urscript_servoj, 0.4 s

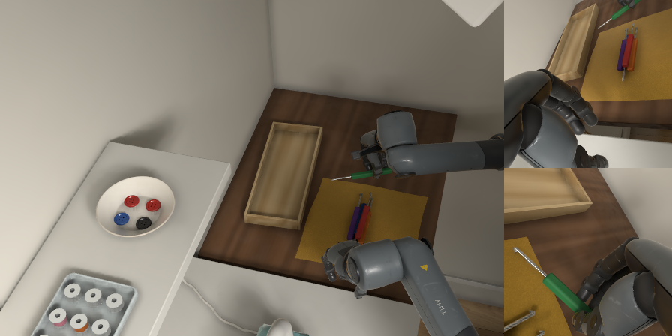R joints 2 14 -30 110 -20 -106 82, 463 -213 59, -9 4 -99, 52 -85 -8, 8, tips 17 34 123, 25 60 124, 6 58 124, -13 56 121. L joints 7 64 -33 135 53 -55 4, 436 147 120, -1 -1 -100, -61 79 0, 34, tips 16 -21 123, 26 -72 124, 6 -72 125, -15 -72 121. Torso joints 712. Base. Camera 289 951 1275, 27 -65 -71, -95 -31 -8
servoj([0.0393, 0.2379, -0.5181, 1.9159, -0.3546, -1.8556, 1.4350]) # right
rq_move(233) # right
set_thumb([0.017, 0.034, 0.123]) # right
set_index([0.025, 0.060, 0.124]) # right
set_middle([0.006, 0.058, 0.124]) # right
set_ring([-0.013, 0.056, 0.121]) # right
servoj([0.1218, 1.1144, -0.5725, 2.3534, 0.9192, -0.9558, 0.0722]) # left
rq_move(164) # left
set_thumb([0.016, -0.021, 0.123]) # left
set_index([0.026, -0.072, 0.124]) # left
set_middle([0.006, -0.072, 0.125]) # left
set_ring([-0.015, -0.072, 0.121]) # left
set_torso([0.712])
set_base([0.000, 0.000, 0.0000])

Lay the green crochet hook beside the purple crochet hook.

servoj([0.1044, 0.2896, -0.5605, 1.9743, -0.0957, -1.7546, 1.0336]) # right
rq_move(255) # right
set_thumb([0.018, 0.044, 0.120]) # right
set_index([0.024, 0.054, 0.122]) # right
set_middle([0.006, 0.055, 0.123]) # right
set_ring([-0.013, 0.054, 0.120]) # right
rq_move(166) # left
set_thumb([0.016, -0.021, 0.124]) # left
set_index([0.026, -0.071, 0.125]) # left
set_middle([0.006, -0.071, 0.124]) # left
set_base([0.000, 0.000, 0.0002])
